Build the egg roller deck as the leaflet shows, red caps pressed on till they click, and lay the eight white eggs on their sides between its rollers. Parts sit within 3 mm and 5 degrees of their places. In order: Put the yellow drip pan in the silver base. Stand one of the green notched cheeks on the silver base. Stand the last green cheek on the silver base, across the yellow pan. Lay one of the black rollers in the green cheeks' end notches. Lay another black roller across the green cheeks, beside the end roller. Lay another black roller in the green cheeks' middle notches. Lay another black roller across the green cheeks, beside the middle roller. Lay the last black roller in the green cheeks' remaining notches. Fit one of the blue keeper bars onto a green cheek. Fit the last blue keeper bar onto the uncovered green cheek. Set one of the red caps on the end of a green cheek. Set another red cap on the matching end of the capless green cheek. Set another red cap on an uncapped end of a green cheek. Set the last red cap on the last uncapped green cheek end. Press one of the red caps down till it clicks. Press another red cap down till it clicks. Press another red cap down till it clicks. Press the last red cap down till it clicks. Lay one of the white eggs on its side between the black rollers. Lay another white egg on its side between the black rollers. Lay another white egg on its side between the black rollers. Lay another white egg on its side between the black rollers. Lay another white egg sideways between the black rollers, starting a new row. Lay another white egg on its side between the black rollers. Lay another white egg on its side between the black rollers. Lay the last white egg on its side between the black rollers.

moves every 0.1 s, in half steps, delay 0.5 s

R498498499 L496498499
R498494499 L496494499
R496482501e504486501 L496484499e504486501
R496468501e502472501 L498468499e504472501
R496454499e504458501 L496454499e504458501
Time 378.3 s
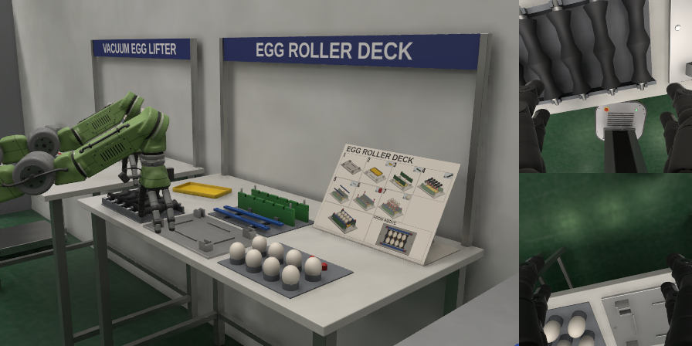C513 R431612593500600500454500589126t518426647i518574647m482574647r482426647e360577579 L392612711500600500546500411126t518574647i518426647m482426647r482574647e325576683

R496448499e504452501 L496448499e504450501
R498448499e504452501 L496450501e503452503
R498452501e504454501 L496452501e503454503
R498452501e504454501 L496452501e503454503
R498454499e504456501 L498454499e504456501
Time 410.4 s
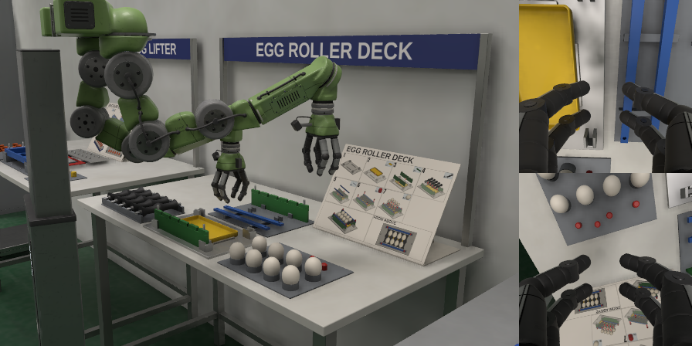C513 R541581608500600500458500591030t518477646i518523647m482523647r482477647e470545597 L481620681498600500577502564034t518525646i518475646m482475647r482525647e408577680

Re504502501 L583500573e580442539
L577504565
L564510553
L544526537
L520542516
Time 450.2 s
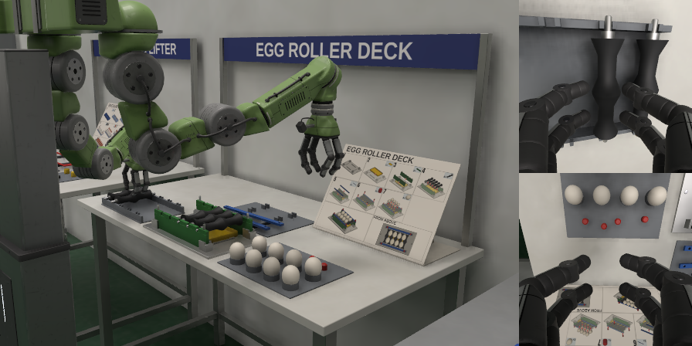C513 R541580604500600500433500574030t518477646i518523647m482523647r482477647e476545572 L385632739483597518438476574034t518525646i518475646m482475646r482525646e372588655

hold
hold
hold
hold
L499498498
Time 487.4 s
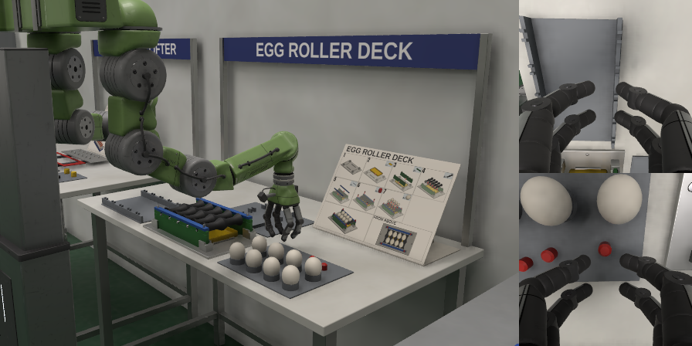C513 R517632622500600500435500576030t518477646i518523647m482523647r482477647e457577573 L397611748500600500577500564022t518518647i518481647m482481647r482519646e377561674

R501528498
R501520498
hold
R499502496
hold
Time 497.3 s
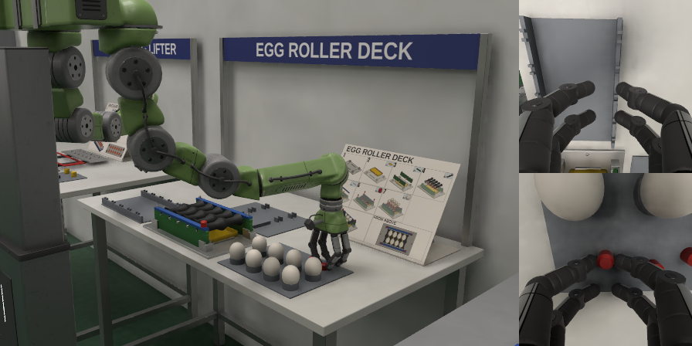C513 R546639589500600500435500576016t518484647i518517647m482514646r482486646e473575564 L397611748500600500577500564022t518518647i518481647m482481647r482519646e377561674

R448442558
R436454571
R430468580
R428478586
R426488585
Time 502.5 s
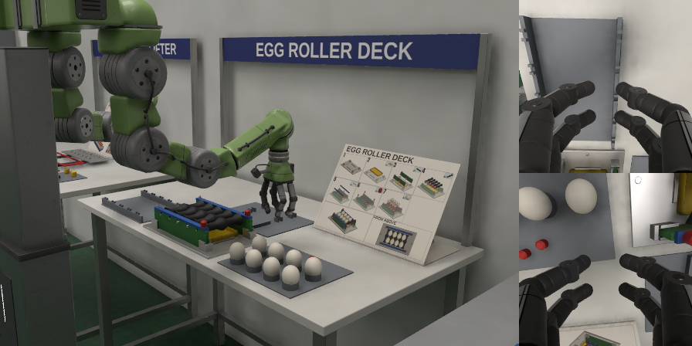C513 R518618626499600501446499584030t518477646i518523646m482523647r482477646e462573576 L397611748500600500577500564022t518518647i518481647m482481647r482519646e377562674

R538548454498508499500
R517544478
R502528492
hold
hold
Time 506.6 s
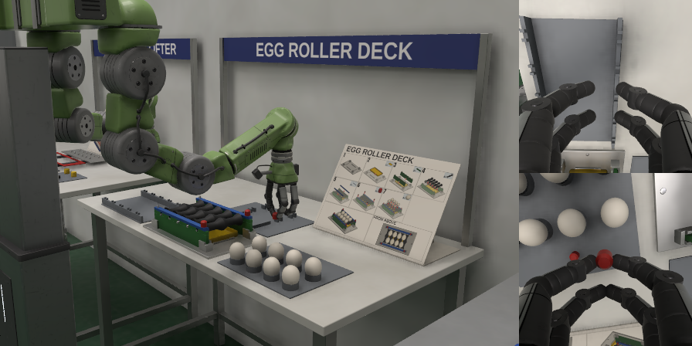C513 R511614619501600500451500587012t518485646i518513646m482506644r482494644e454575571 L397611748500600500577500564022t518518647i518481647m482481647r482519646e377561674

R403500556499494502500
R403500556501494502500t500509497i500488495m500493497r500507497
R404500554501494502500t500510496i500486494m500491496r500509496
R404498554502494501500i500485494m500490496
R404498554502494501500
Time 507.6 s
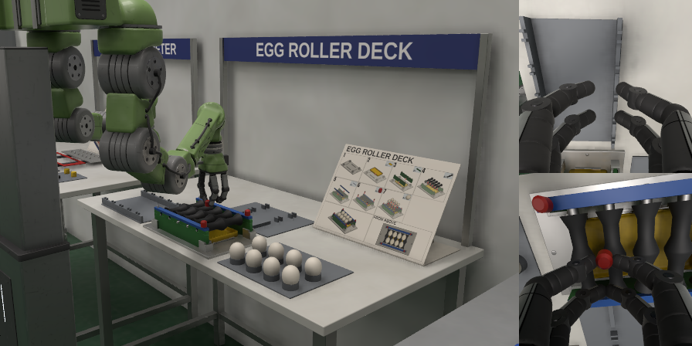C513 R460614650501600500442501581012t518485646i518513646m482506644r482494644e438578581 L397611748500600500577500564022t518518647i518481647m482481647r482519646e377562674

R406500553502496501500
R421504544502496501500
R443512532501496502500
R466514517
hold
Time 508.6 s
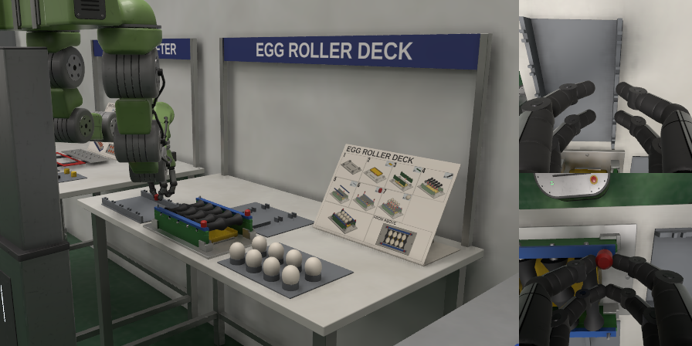C513 R422617674500600499436500577012t518485646i518513646m482505644r482494644e426576600 L397611748500600500577500564022t518518647i518481647m482481647r482519646e377562674

R504518499
R502522499
R501520498
R501516496
R501510496
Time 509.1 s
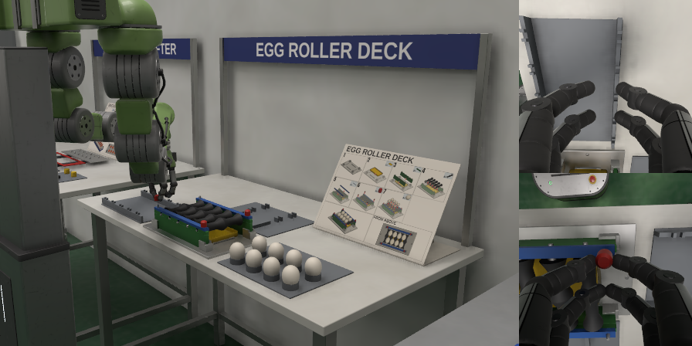C513 R422618674500600500436500577013t518485647i518514646m482507645r482493645e427576599 L397611748500600500577500564022t518518647i518481647m482481647r482519646e377562674

hold
hold
hold
Rt500502499i500497499m500499499r500501499
Rt500499500i500499500m500499500r500501500
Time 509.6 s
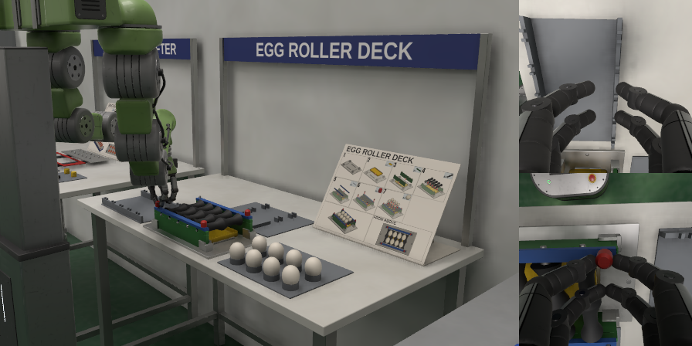C513 R423623674500600500436500577013t518485647i518514646m482507645r482493645e427578599 L397611748500600500577500564022t518518647i518481647m482481647r482519646e377562674

Ri500501500m500501500r500499500
Rt500498500i500502500m500502500r500498500
Rt500498500i500502500m500503500r500497500
Rt500497500i500503500m500503500r500497500
R499498498t500493500i500508500m500513501r500488501
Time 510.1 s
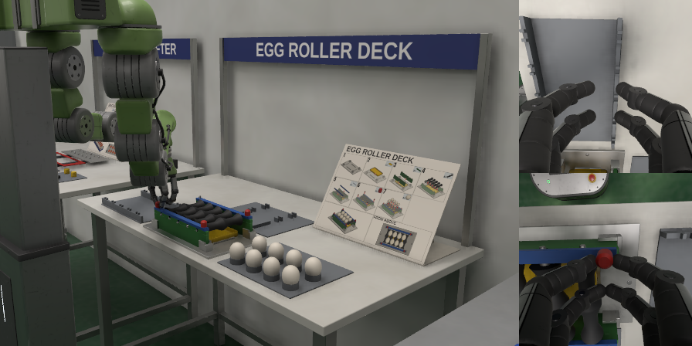C513 R423623674500600500436500577014t518484646i518515646m482507645r482493645e427578599 L397611748500600500577500564022t518518647i518481647m482481647r482519646e377562674

Rt500495500i500506500m500513501r500488501
Rm500511501r500489501
Ri500502500m500506501r500494501
R501486496
R501466496
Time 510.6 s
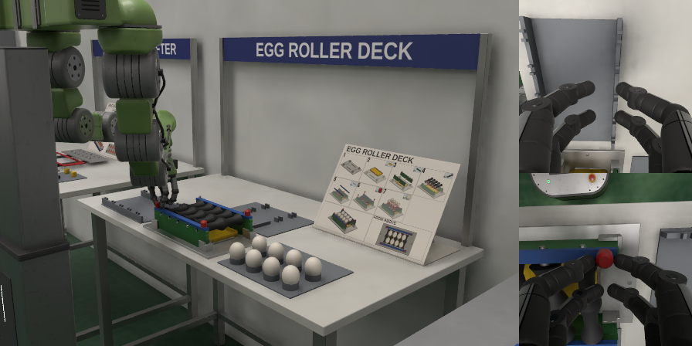C513 R423623674500600500436500577023t518480647i518519646m482512645r482488645e427578599 L397611748500600500577500564022t518518647i518481647m482481647r482519646e377562674

R516458488
R542464470
R569478455
R588490444
R598498438
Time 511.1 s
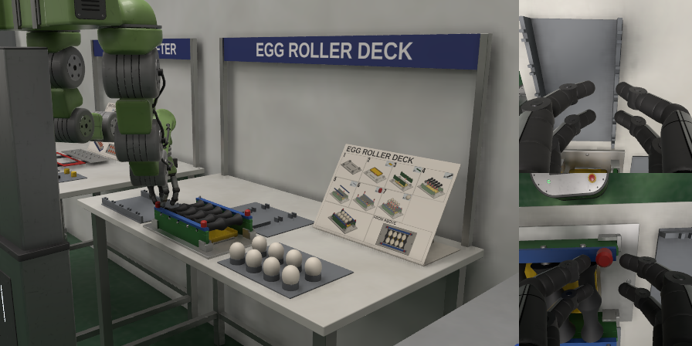C513 R423620674500600500436500577030t518477647i518523646m482523646r482477646e427577599 L397611748500600500577500564022t518518647i518481647m482481647r482519646e377562674

R601502437
R598502438
R598502438499500498500
R599500436
R599500436
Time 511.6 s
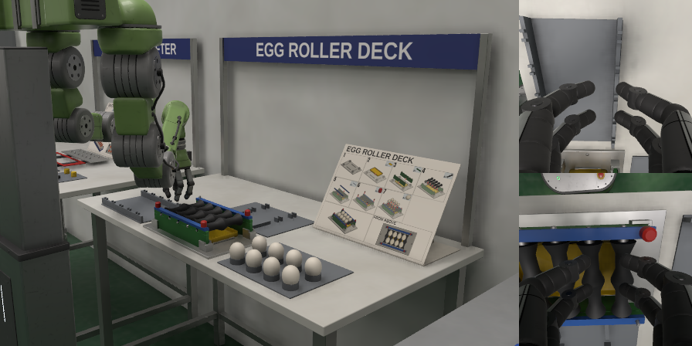C513 R441615663499600501436499577030t518477647i518523646m482523647r482477646e433578590 L397611748500600500577500564022t518518647i518481647m482481647r482519646e377561674

R601500437
R601502437
R601502437
R598504438
R596506438
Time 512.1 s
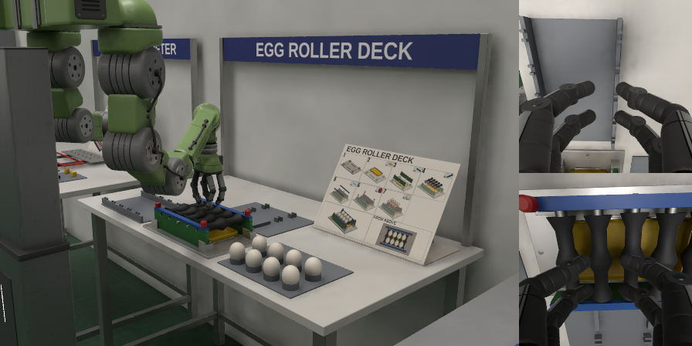C513 R466615647500600501436499577030t518477647i518523646m482523647r482477646e440579579 L397611748500600500577500564022t518518647i518481647m482481647r482519646e377561674

R598510438501498498500
R598514438
R598516438
R596516438
R596518438
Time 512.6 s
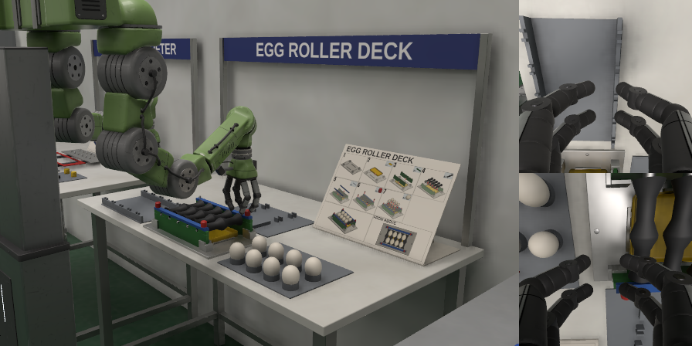C513 R492616632499600501436499577030t518477647i518523646m482523647r482477646e447579573 L397611748500600500577500564022t518518647i518481647m482481647r482519646e377561674

R591526441
R583538449
R561546461
R534546476
R511536491
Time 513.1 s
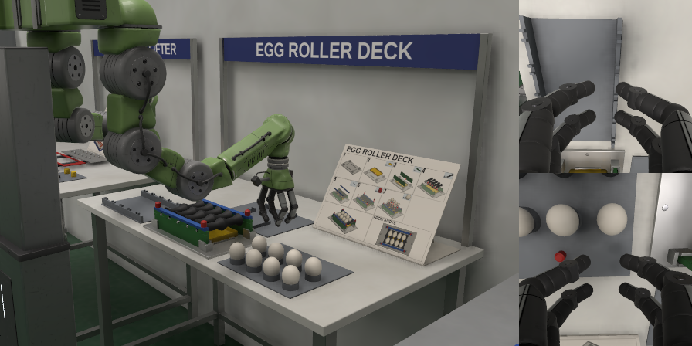C513 R517621616499600501435499576030t518477647i518523646m482523647r482477646e458579571 L397611748500600500577500564022t518518647i518481647m482481647r482519646e377562674

R501516498
hold
hold
hold
R499514498
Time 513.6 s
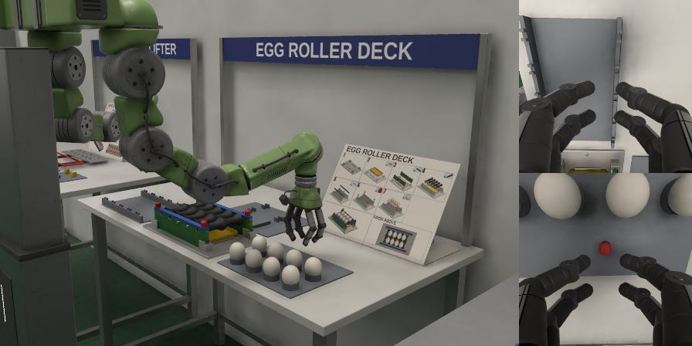C513 R531631607499600501435499576030t518477647i518523646m482523647r482477646e465580570 L397611748500600500577500564022t518518647i518481647m482481647r482519646e377562674

R498528499500502500500
R496534499
R498530499
R499526498
R499518498
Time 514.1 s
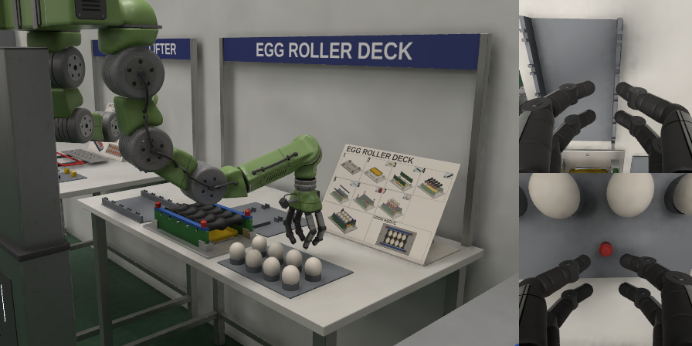C513 R531633607500600501435500576030t518477647i518523646m482523647r482477646e464581569 L397611748500600500577500564022t518518647i518481647m482481647r482519646e377562674

R499510498
hold
R499500498
hold
Rt500503500i500498500m500497500r500502500
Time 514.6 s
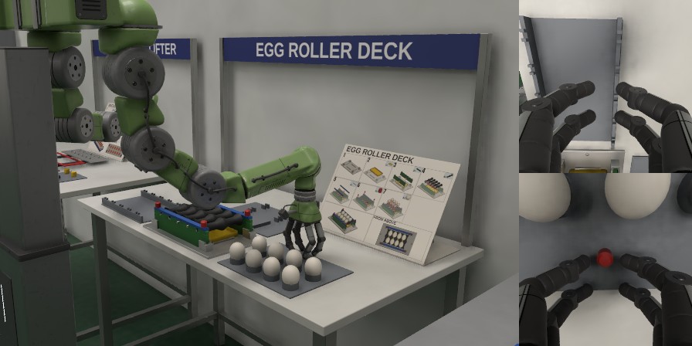C513 R531640608500600501436500577030t518477647i518523646m482523647r482477646e464583569 L397611748500600500577500564022t518518647i518481647m482481647r482519646e377562674

Rt500508500i500492500m500492500r500508500
Rt500511500i500489500m500489500r500511500
Rt500503499i500496499m500496499r500504499
Rt500507498i500491497m500490497r500510497
Rt500510495i500486494m500486494r500513494
Rt500511495i500485494m500486494r500514494
Rt500511496i500485494m500490496r500510496
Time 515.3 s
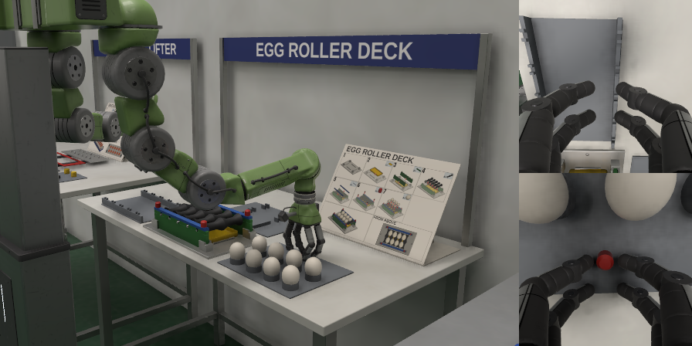C513 R531641608500600501436500577017t518484647i518518646m482517647r482483647e463583569 L397611748500600500577500564022t518518647i518481647m482481647r482519646e377562674

R499494498i500484494
R499474498
R498450499
R498436501
R492432506
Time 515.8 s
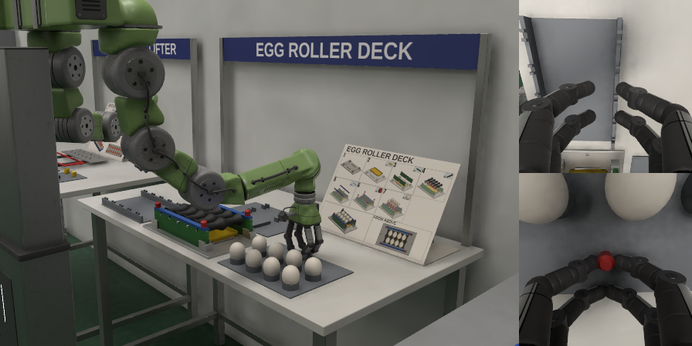C513 R531641608500600501436500577012t518487645i518515645m482506643r482494642e463583569 L397611748500600500577500564022t518518647i518481647m482481647r482519646e377562674

R479430523
R465430542
R448442560
R435456575
R427470583
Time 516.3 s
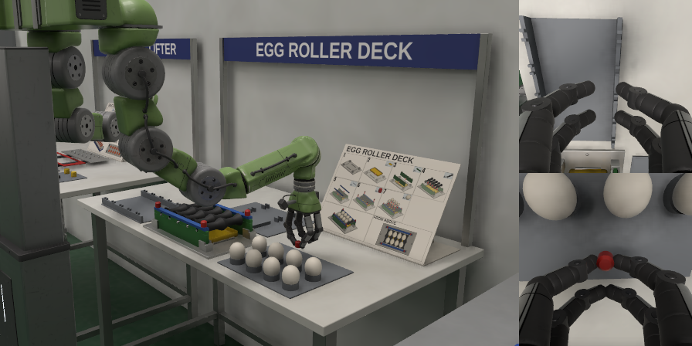C513 R530629608501600501436500577012t518486646i518515645m482506643r482494643e464581570 L397611748500600500577500564022t518518647i518481647m482481647r482519646e377562674

R424482585
R424490585499500502500
R426494585
R426496587
R424498587
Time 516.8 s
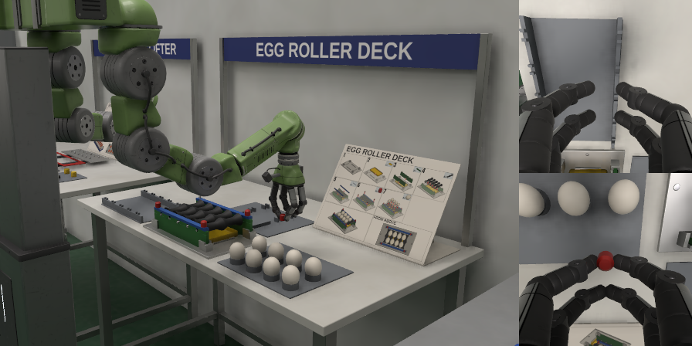C513 R516616625501600501436500577012t518486646i518514645m482506643r482494643e460576576 L397611748500600500577500564022t518518647i518481647m482481647r482519646e377561674

R424498585
R424498585
R427498583i500486495
R427498583
R427498583
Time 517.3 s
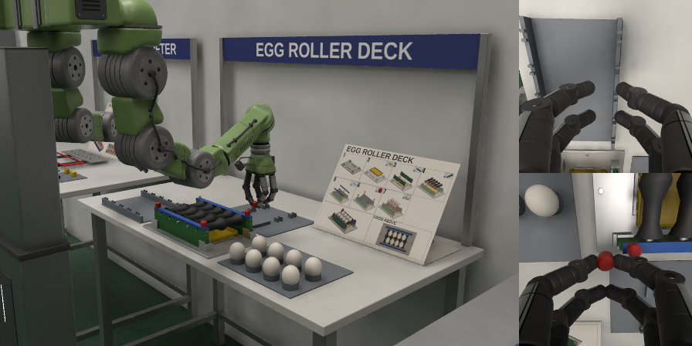C513 R497614648500600499436501577012t518486646i518514645m482506643r482494643e455575588 L397611748500600500577500564022t518518647i518481647m482481647r482519646e377562674

R426498585
R426498587
R426496585502498501500
R427498583
R432502579
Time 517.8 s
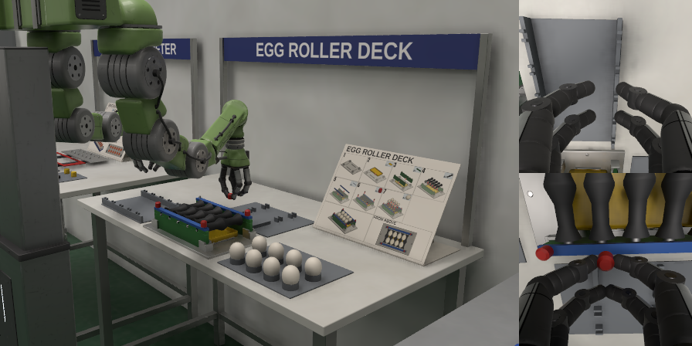C513 R477614671500600499436501577012t518487646i518515646m482506643r482494643e450571602 L397611748500600500577500564022t518518647i518481647m482481647r482519646e377562674

R445506562
R463510542
R484508518
R497502503
hold
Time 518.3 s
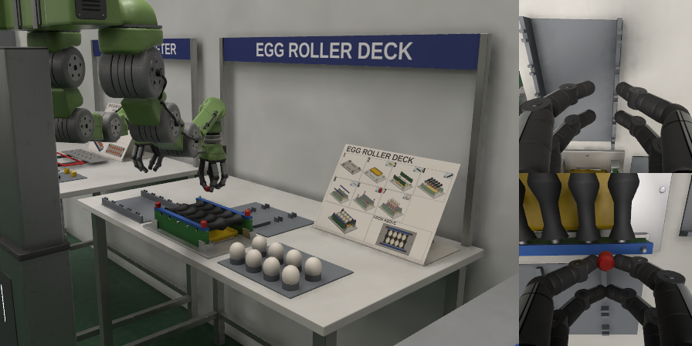C513 R458615694500600498435502576012t518487646i518515646m482506643r482494643e443559619 L397611748500600500577500564022t518518647i518481647m482481647r482519646e377562674

hold
hold
hold
R502498494
hold
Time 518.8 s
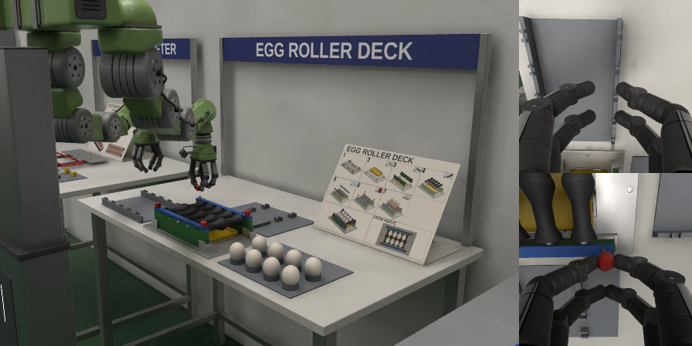C513 R453617701500600499435500576012t518487646i518515646m482506643r482494643e441553624 L397611748500600500577500564022t518518647i518481647m482481647r482519646e377562674

hold
hold
R500506492
R500516492
R500522492
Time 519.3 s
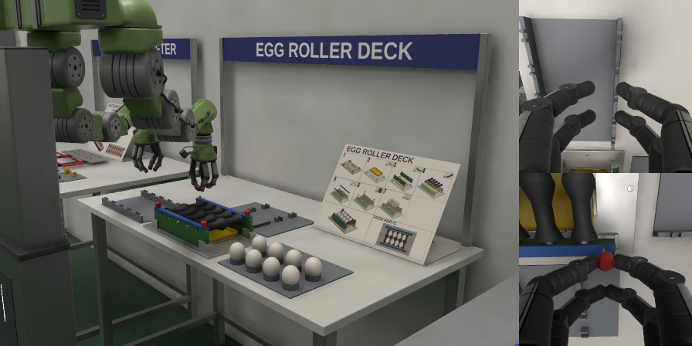C513 R453617700500600500435500576012t518487646i518515646m482506643r482494643e441553624 L397611748500600500577500564022t518518647i518481647m482481647r482519646e377562674

R501520496
R501518496
R501512496
R500508494
hold
hold
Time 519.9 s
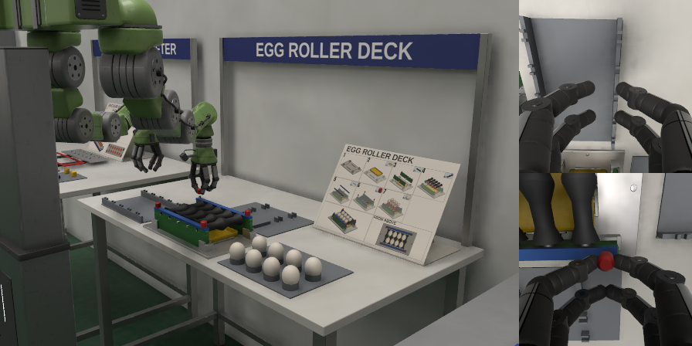C513 R454621700500600500435500576012t518487646i518515646m482506643r482494643e441554623 L397611748500600500577500564022t518518647i518481647m482481647r482519646e377562674

hold
Rt500505498i500492498m500497499r500503499
Rt500499500i500499500m500499500r500501500
Ri500501500m500501500r500499500
Rt500498500i500501500m500502500r500498500
